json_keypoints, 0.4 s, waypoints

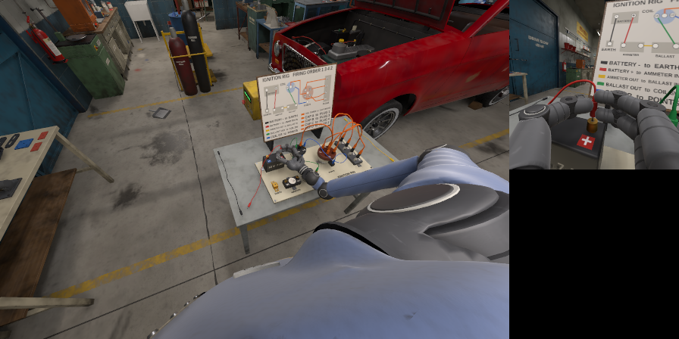R 722 -499 976, 98 19 5, 19 -98 2, 1, tips 0 -13 160, 15 9 161, -15 13 160. Base. Camera 122 -42 1722, 56 -26 -79, -43 -90 0
{"arm": {"points": [603.9, -521.3, 970.2, 719.6, -488.4, 975.4, 723.6, -509.4, 975.8], "thumb": [0.0, -12.9, 159.6], "index": [15.2, 9.3, 161.1], "middle": [-15.2, 12.6, 160.5]}, "base": [0.0, 0.0, 0.000]}

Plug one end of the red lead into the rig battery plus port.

{"arm": {"points": [599.1, -521.9, 963.0, 714.9, -489.4, 968.0, 718.8, -509.6, 968.4], "thumb": [0.0, 5.1, 147.6], "index": [15.2, -5.8, 152.1], "middle": [-15.2, -2.4, 152.6]}}
